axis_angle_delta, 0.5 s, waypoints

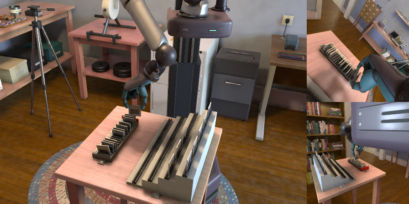R 448 -235 134, 0 1 -100, -9 -100 -1, 29, tips 15 16 124, 15 76 125, 6 44 65, -10 41 59, -21 40 54. Base. Camera 1408 -150 720, -86 -1 -51, -2 100 2

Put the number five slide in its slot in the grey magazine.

position: -1.2 -3.9 -5.3; rotation: -0.02 0.00 -1.00 14.1; gripper: 1.4; thumb: 0.0 0.7 -0.1; index: 0.1 -0.7 -0.1; middle: 0.0 0.0 0.0; ring: 0.0 0.0 0.0; little: 0.0 0.0 0.0
base: 0.0 0.0 0.0
